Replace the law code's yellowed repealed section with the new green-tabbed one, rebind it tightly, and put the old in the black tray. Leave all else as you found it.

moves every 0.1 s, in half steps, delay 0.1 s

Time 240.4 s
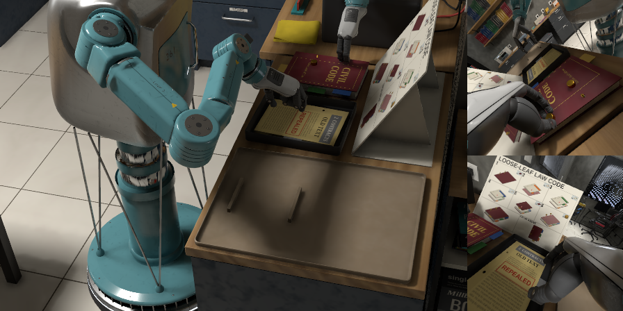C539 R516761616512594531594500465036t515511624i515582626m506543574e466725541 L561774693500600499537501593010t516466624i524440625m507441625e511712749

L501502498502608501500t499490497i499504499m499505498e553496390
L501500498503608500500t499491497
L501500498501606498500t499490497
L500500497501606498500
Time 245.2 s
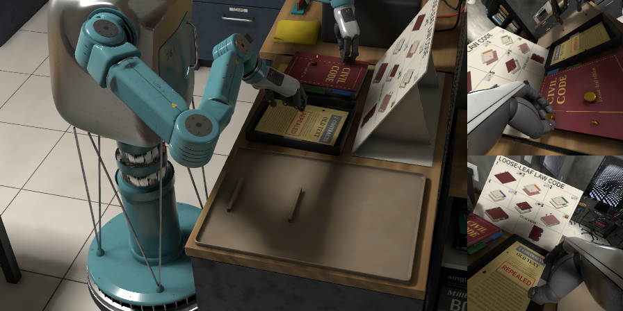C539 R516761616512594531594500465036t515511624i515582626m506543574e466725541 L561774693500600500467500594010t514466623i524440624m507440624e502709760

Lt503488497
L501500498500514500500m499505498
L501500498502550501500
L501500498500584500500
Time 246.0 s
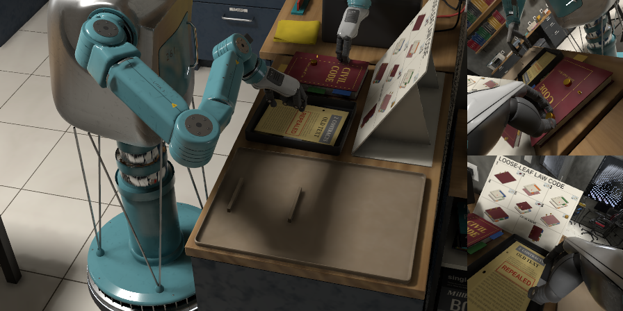C539 R516761616512594531594500465036t515511624i515582626m506543574e466725541 L562774693501600500547500588010t517465624i524439625m506441624e513713746

L500500497500612500500
L500498497502612501500
L497498497502614501500
L498498499502614501500e517486430
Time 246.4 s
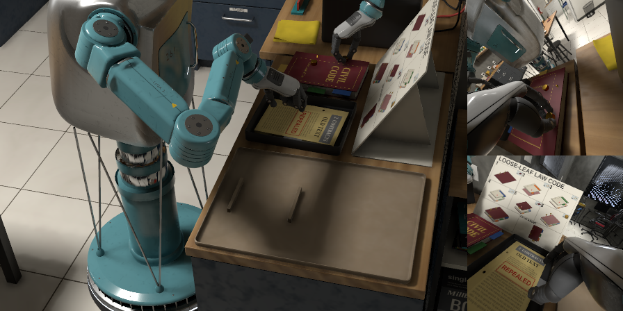C539 R516761616512594531594500465036t515511624i515582626m506543574e466725541 L562774692500600499596500526010t517465624i524439625m506441624e523713724

L498498499501612498500
L498498499501598498500t499492497i499505498m500502499
L500498500502522501500t500497499i500502499m500501499
L500498500502438501500t500501500i500499500m500499500
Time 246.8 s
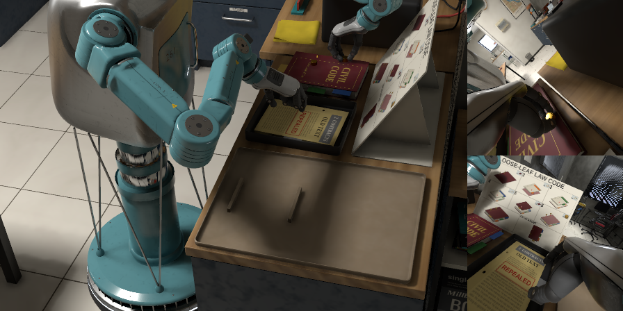C539 R516761616512594531594500465036t515511624i515582626m506543574e466726541 L561774692500600499590499457010t517465624i524439625m506441624e525711715

L499500502500396500500t500501500i500499500m500499500e494506526
L499500502500390500500t500502500i500498500m500498500
L500500503500390500500t501501500
L500502503500388500500m500499500
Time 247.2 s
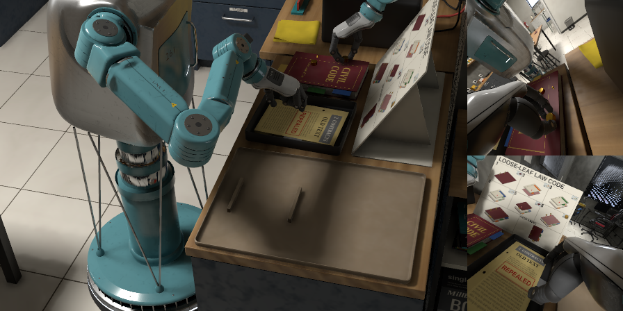C539 R516761616512594531594500465036t515511624i515582626m506543574e466725541 L561774692500600500596500528015t516468624i524437625m506439624e524712719

L499500502500388500500e458502611
L497498500497388500500
L497498500497388500500t499500500m500499500
L497500503498390499500t498502501i499503500m501501501e434486596
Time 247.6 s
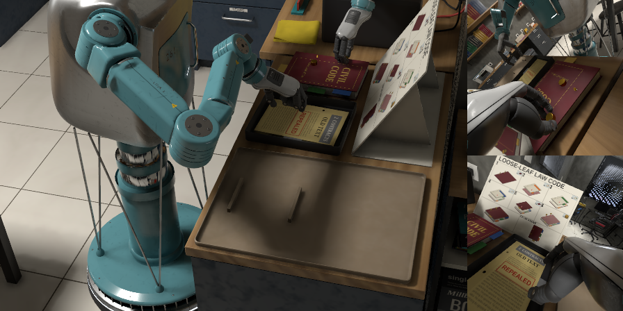C539 R516761616512594531594500465036t515511624i515582626m506543574e466726541 L561774693500600501545499589016t517468624i524437625m506439624e516713741

L497500500498396499500t499499500i499501500m501499501
L497500500498402499500t500493498i499503499m500502499
L498500499497458500500t501487496i499506498m500505497
L498498499497536500500t501486496i499507498m500506498
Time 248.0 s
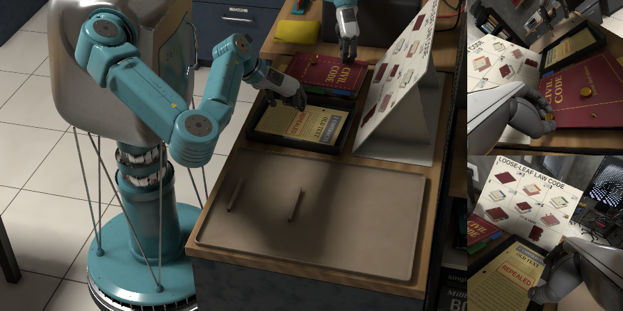C539 R516761616512594531594500465036t515511624i515582626m506543574e466725541 L561774693500600501475499597013t515466624i524439625m506439625e504710758

L501500498498586499500
L501500498498606499500t501489497
L500500497500612500500
L500500497500612500500
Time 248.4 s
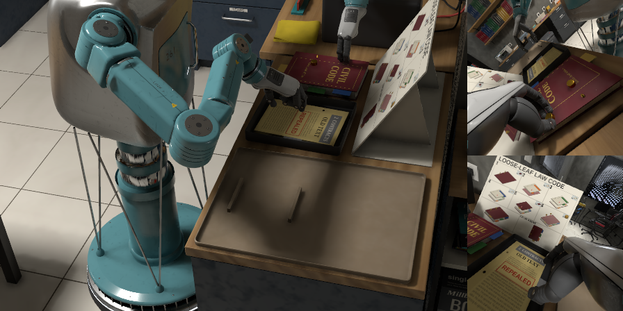C539 R516761616512594531594500465036t515511624i515582626m506543574e466725541 L561774693501600500536500593010t516465624i524440625m507440625e510713749

L500500497500612500500e559494390
L500500497502612501500
L500498497503614500500
L500498497503614500500
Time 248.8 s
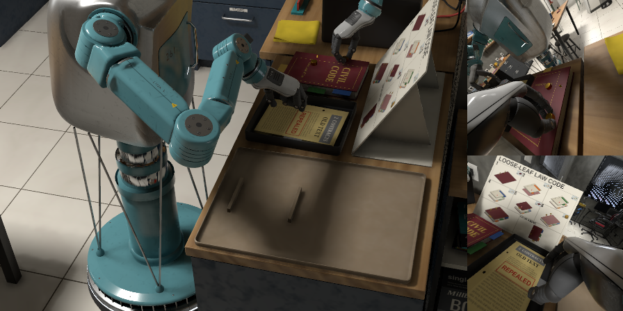C539 R516761616512594531594500465036t515511624i515582626m506543574e466725541 L561774693500600499593500538010t517465624i524440625m507440625e522713727

L500498497503612500500e515486439
L500498497503612500500
L500498500502572501500t499494498i500503499m500502499e504484485
L500500500502486501500t500499500i500501500m500501500
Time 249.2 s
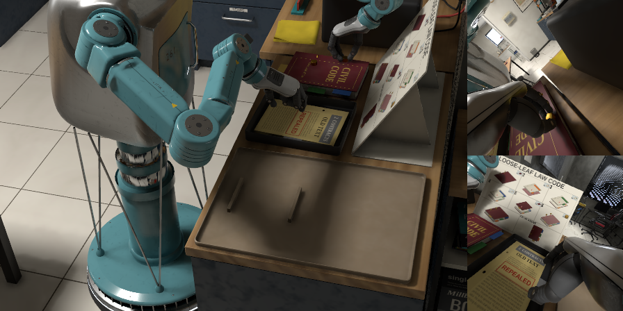C539 R516761616512594531594500465036t515511624i515582626m506543574e466725541 L561774692500600499592500461010t517465624i524440625m507441625e525711714

L500500500501418498500t500501500i500499500m500499500
L499500502501394498500t500502500i499499500m500499500
L500500503500390500500i499499500m500498500e486504564
L500500503500390500500
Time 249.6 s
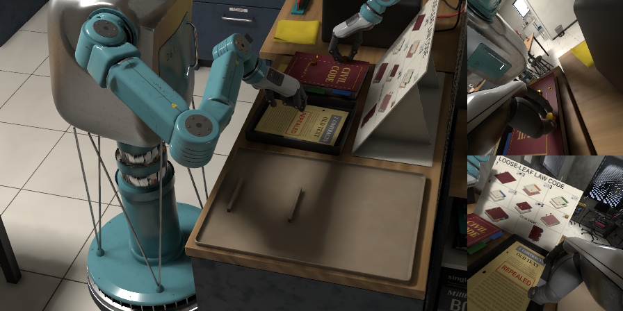C539 R516761616512594531594500465036t515511624i515582626m506543574e466725541 L561774692500600500599500516014t516468624i524438625m507439625e524712718

L500500503500390500500
L499500502500388500500
L499500502498388499500e443494611
L496500502498390499500
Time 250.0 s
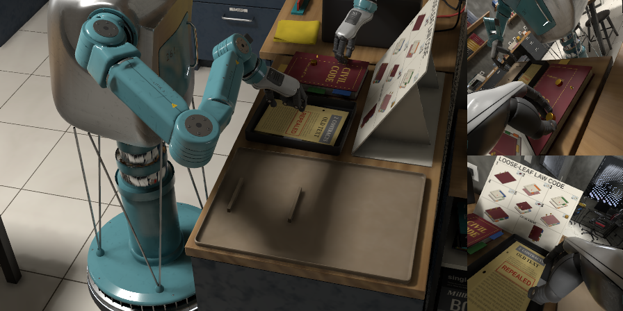C539 R516761616512594531594500465036t515511624i515582626m506543574e466725541 L562774693500600501555499583016t516468624i523438625m507438625e518713737

L496500502497392500500t499500500i501501500
L497500500498398499500t499496499i500502499m500502499
L498500499498420499500t500490497i500505498m499505498
L498498499498492499500t501487496i499506498m499506498
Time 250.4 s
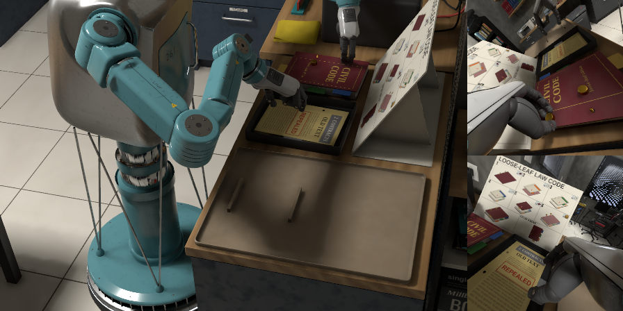C539 R516761616512594531594500465036t515511624i515582626m506543574e466725541 L561774693499600501482499598013t515467624i524439625m507439625e505710756

L500500500498564499500
L501500498498600499500
L500500497499610502500i499506498
L500500497500614500500t500490497
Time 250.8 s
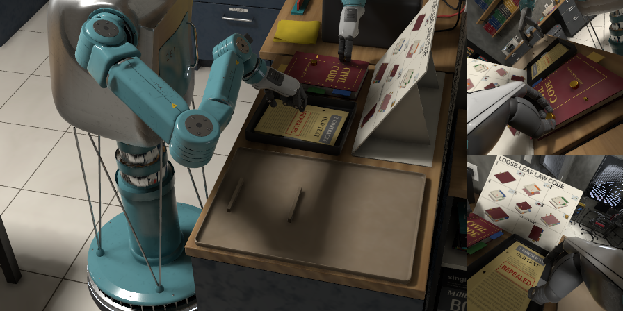C539 R516761616512594531594500465036t515511624i515582626m506543574e466725541 L561774693500600500526500597010t516465623i524439625m506441624e509712752

L500500497500614500500e561498390
L500500497502612501500
L500498497503612500500
L500498497501614498500e529488407
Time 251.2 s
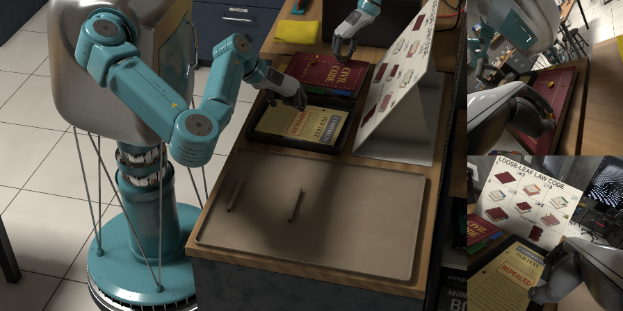C539 R516761616512594531594500465036t515511624i515582626m506543574e466725541 L561774693500600499588500547010t516465623i524440624m506441624e521713730

L500498497502614501500
L498498499503614500500t499489497
L498498499503608500500e507484482
L500498500502572501500
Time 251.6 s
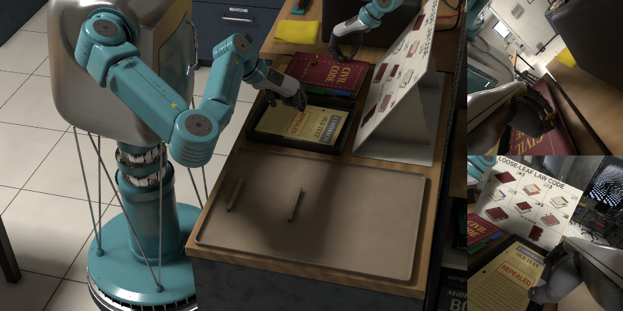C539 R516761616512594531594500465036t515511624i515582626m506543574e466725541 L561774692500600499595499468010t516465624i524440624m506441624e525711714

L500498500502530501500
hold
hold
L500500500501454498500t499491497i499505499
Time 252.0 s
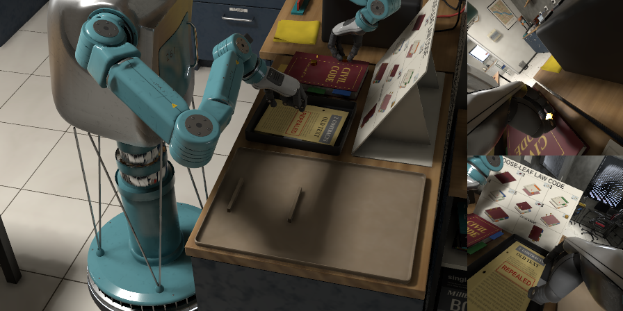C539 R516761616512594531594500465036t515511624i515582626m506543574e466725541 L561774692500600500585500447010t516465624i524440625m506441624e525710714

L500500500501408498500t500496499i500502500m500501500
L499500502500390500500t501501500i500500499m500499500
L499500502500390500500t501501500i500499500e489506553
L499500502500390500500t501501500i500498500m500499500
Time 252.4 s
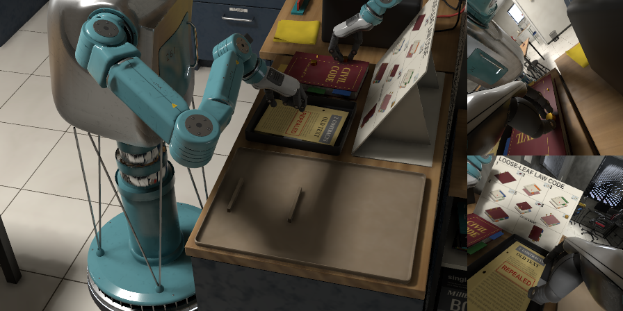C539 R516761616512594531594500465036t515511624i515582626m506543574e466725541 L561774692500600500600500508012t515467624i524439624m506440625e525712716

L500500503500390500500m500499500
L499500504498390499500
L497500503498388499500i500501500e446494614
L497500500498388499500
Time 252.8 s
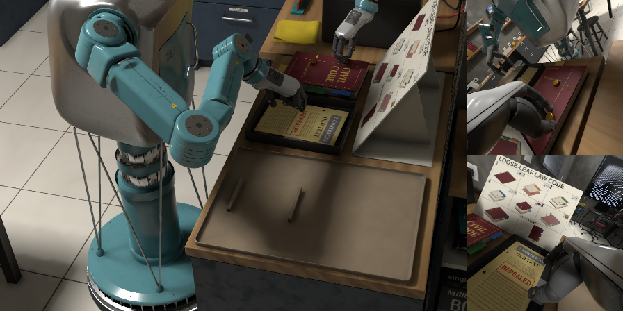C539 R516761616512594531594500465036t515511624i515582626m506543574e466725541 L561774693500600501562499578014t516468624i524437625m506439625e519714735

L497500500497390500500t499498501m501501501
L497500500498396499500t499499500i499499500m501500500
L497500500498404499500t500493498i499502500m500502499
L497500500498460499500t501488496i499505499m499504498
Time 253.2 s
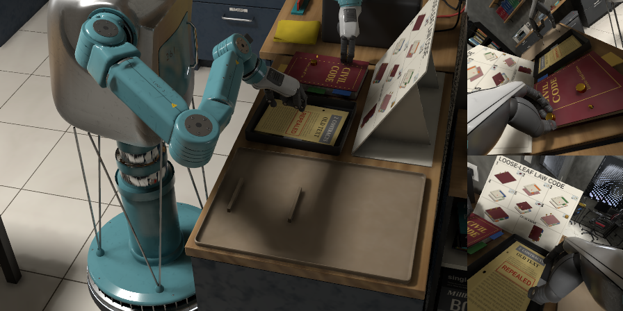C539 R516761616512594531594500465036t515511624i515582626m506543574e466725541 L561774693500600501488499599014t515467625i524438625m507439625e506711755

L498500499498536499500t502487496i499506498m499505498
L500500497500586500500i499506498m500506498
L500500497499606502500i499507498
L500500497499612502500
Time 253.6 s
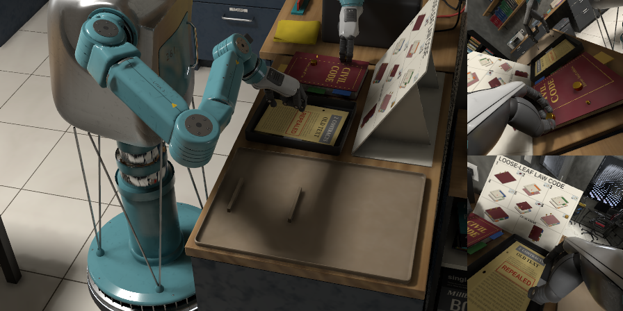C539 R516761616512594531594500465036t515511624i515582626m506543574e466725541 L561774693500600500516500599010t515465624i523439625m506441624e507712754

L498500499500612500500t501488496i499506498
L498500499500612500500e556492390
L498500499501614498500
L498498499503614500500
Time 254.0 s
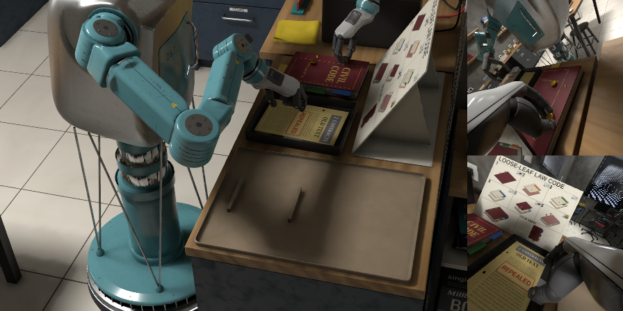C539 R517761616512594531594500465036t515511624i515582626m506543574e466725541 L562774693500600498583501556010t515465624i523439625m506441624e520714733

L498500499503614500500
L500500500503612500500e515486442
L500498500503612500500
L500498500503572500500t500493498i500503499m500502499
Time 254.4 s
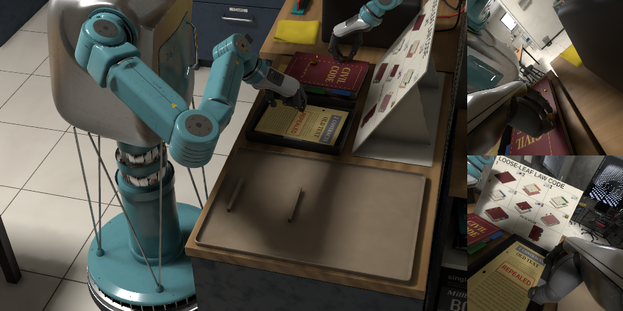C539 R516761616512594531594500465036t515511624i515582626m506543574e466725541 L561774692500600499597500477010t516465624i523439625m506442624e525712716

L500498503503486500500t500499500i500501500m500501500e500494500
L500500503501418498500t500501500i500499500m500499500
L500500503500392500500t500501500i500498500m500498500
L500500503500388500500t501501500
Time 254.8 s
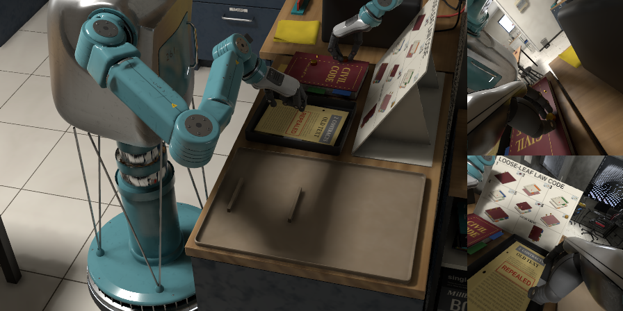C539 R516761616512594531594500465036t515511624i515582626m506543574e466725541 L561774692500600500600499495013t515467624i524438625m506440625e525711715

L500500503500386500500e476504587
L500500503500386500500i500501500
L497500503499388502500
L499500502497388500500e443496611
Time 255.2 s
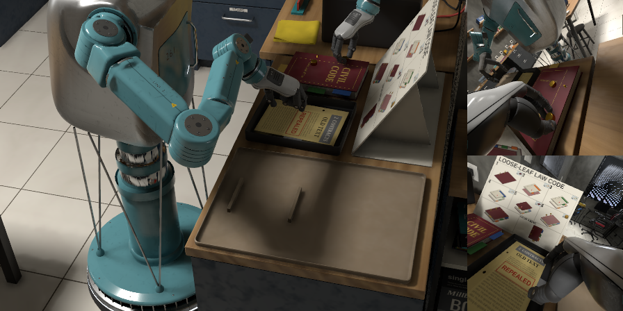C539 R516761616512594531594500465036t515511624i515582626m506543574e466725541 L561774693501600501572499570015t515468624i524438625m506439624e520712732

L499498502498386499500
L497498500500390500500t500498500i500503501m500502501
L497498500497396500500t500495499i500501500m500501500
L500500500497418500500t500490497i499503498m500503498
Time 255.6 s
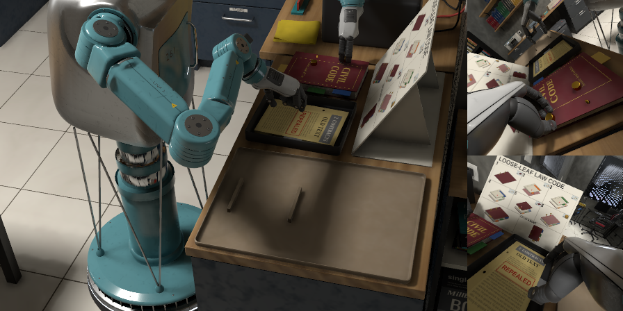C539 R516761616512594531594500465036t515511624i515582626m506543574e466725541 L561774693500600502500498600013t515467624i524439626m506439625e508711753

L500500500497490500500t501486496i499504498m500505497
L501498498498562499500t502488496
L503498497497598500500i499505499m500506498
L500498497497608500500i499506498m500506498
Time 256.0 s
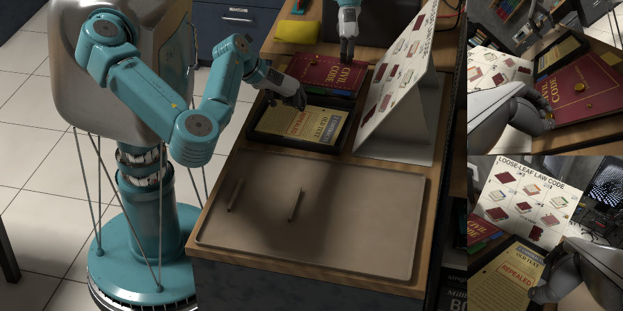C539 R516761616512594531594500465036t515511624i515582626m506543574e466725541 L561774693500600501506499600010t516464624i524439625m506439624e506711755

L500498497500612500500
L500498497500614500500e561498390
L500498497502612501500
L500498497502612501500
